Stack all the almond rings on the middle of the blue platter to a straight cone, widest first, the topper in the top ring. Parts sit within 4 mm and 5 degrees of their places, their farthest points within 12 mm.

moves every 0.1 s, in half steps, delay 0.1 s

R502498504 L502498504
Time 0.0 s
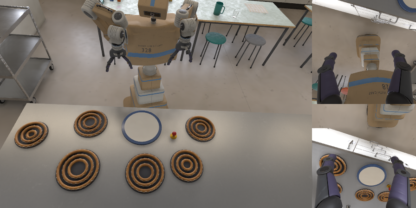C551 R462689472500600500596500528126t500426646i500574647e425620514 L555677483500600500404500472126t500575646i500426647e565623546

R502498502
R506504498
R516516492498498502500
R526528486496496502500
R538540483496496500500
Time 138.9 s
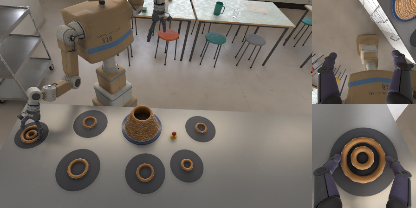C551 R344744384479582447407500537102t500439647i500558647e381720470 L517646502501600499437500422126t500575646i500426647e489591562

R512436504500490500500t500514501i500478500
R530424500500480500500
R558424493498472500500
R582434485500470500500
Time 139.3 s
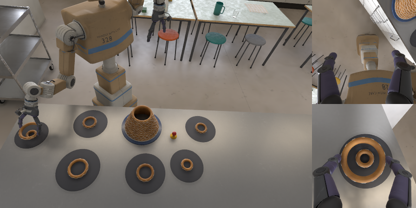C551 R348731384483582445404500529102t500439646i500557647e372718468 L517646502501600499437500422126t500575646i500426647e489591562

R596444483500468500500
R600454484500468498500
R602460486500470498500
R608464488500470498500
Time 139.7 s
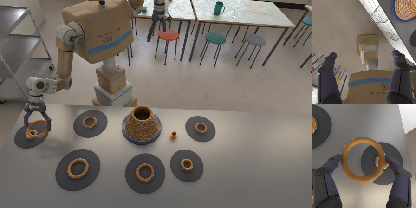C551 R369720380496582443400499507102t500438646i500557647e374715461 L517646502501600499437500422126t500575646i500426647e489591562

R606466492498470498500
R610468494498468498500
R610470498500470498500
R608474500500472498500
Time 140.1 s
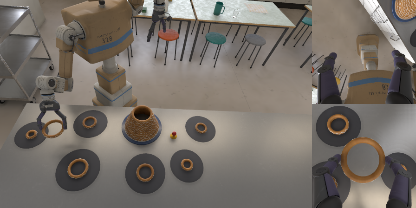C551 R392714378508582443401499485102t500438646i500557647e380713455 L517646502501600499437500422126t500575646i500426647e489591562

R610474502500472498500
R610476506500472498500
R612476510498472498500
R612476514498472498500
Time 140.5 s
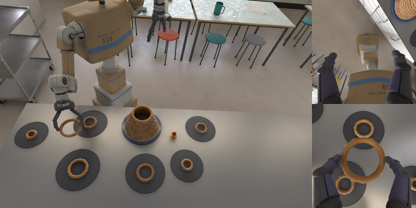C551 R416710378519582447406500466102t500438646i500557647e390711451 L517646502501600499437500422126t500575646i500426647e489591562

R610478516500474498500
R610480520500476498500
R610480524500476498500
R606480526498476498500
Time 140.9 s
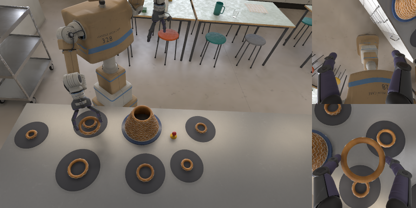C551 R439706381528582451414500450102t500438646i500557647e402707448 L517646502501600499437500422126t500575646i500426647e489591562

R608480530498476498500
R607482534500478498500
R605484540500480498500
R601484542500480498500
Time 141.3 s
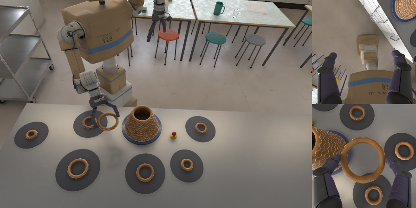C551 R462703387536582456423500436102t500438646i500557647e414703449 L517646502501600499437500422126t500575646i500426647e489591562

R601484546500480498500
R601486550500482498500
R599488554500484500500
R595492555500484500500
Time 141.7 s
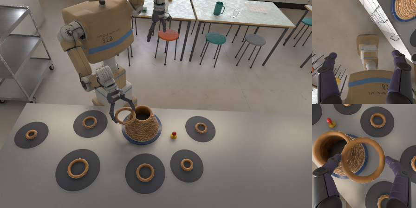C551 R484701397542582461432500427102t500438646i500557647e425699452 L517646502501600499437500422126t500575646i500426647e488591562

R577498547500486498500
R559502537500490498500
R532502520
R510498508
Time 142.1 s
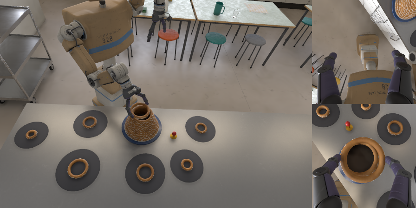C551 R500702405545583465439500421102t500438646i500557647e432696455 L517646502501600499437500422126t500575646i500426647e488591562

hold
hold
hold
hold
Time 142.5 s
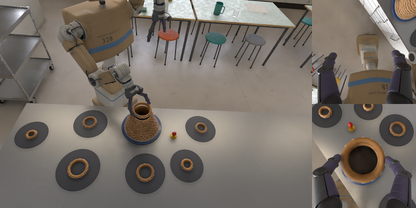C551 R500702405545582465439500421102t500438646i500557647e432696455 L517646502501600499437500422126t500575646i500426647e488591562

hold
R498498504
hold
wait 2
R500512504496500496500
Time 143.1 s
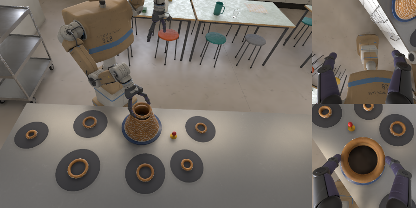C551 R500702405545582465439500421102t500438646i500557647e431697455 L517646502501600499437500422126t500575646i500426647e488591562

R500526504494500494500
R500526504
R500514504t500511501i500485501
R500506504t500504501i500495501
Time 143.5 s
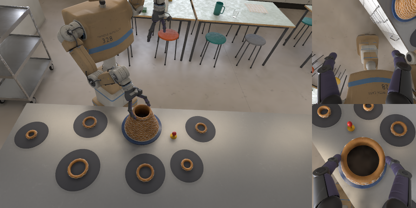C551 R500707406547580463439500421102t500438646i500557647e429701458 L517646502501600499437500422126t500575646i500426647e488591562

Rt500499500i500501500
Rt500497500i500503500
Rt500495500i500504500
Rt500492500i500510500
Rt500495500
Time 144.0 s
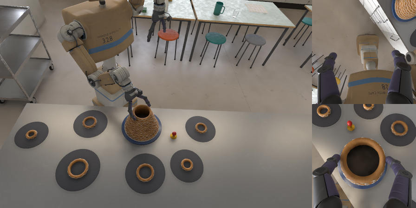C551 R500707406547580463439500421111t500434646i500561647e429701458 L517646502501600499437500422126t500575646i500426647e488591562

Rt500498500i500506500
Rt500501500i500501500
hold
Rt500501500
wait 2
R498476502t500502501i500497501
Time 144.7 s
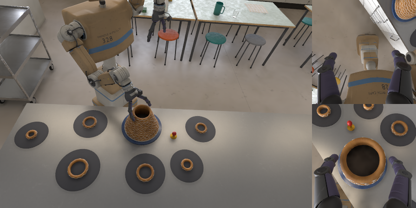C551 R500707406547580463439500421121t500431646i500568647e429701458 L517646502501600499437500422126t500575646i500426647e488591562

R494456496500502500500t500507502i500490503
R476454470500508500500t500502501i500496501
R459464443500514502500t500506501i500490502
R445478427500516502500t500510501i500484502
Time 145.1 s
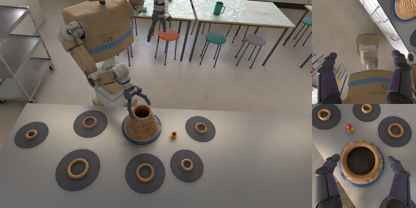C551 R497700401546580461436500423111t500435648i500562649e429696453 L517646502501600499437500422126t500575646i500426647e488591562

R439490423500518500500t500499498i500503498
R433500423500518500500t500500499i500500499
R433506425500518500500t500493498i500512497
R431510427500518502500
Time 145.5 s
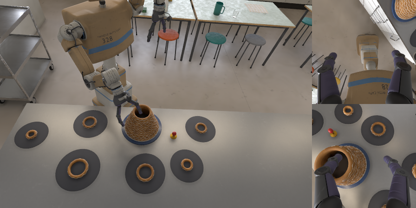C551 R484700384540581457427500432104t500438647i500559648e425695447 L517646502501600499437500422126t500575646i500426647e488591562

R429512431500518502500
R427514435498518500500
R425518435498518500500
R425520439500518502500
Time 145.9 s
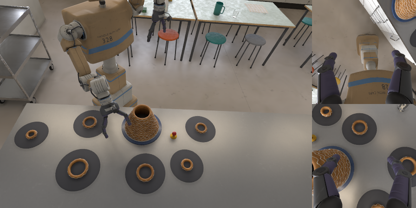C551 R469703368534581452418500442114t500434646i500565647e420694443 L517646502501600499437500422126t500575646i500426647e489591562

R425522441500518502500
R423526445500518500500
R421530447500520500500
R419532449500520502500
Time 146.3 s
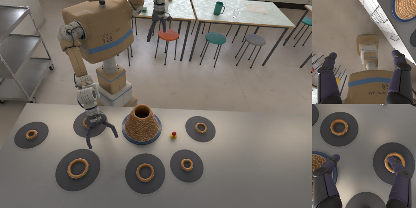C551 R452709355527582449412501453114t500434646i500565647e415694440 L517646502501600499437500422126t500575646i500426647e489591562

R421532453498518502500
R421538455498518500500
R421544459500518500500
R427550465500518502500e474500490
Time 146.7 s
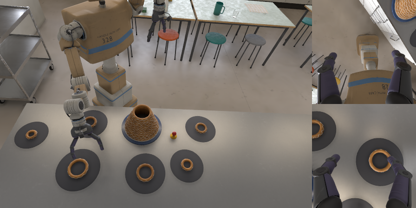C551 R435718344520582446406501465114t500434646i500565647e410693437 L517646502501600499437500422126t500575646i500426647e489591562

R430556471500518502500
R450556483500514500500
R470548494498512500500
R490526502
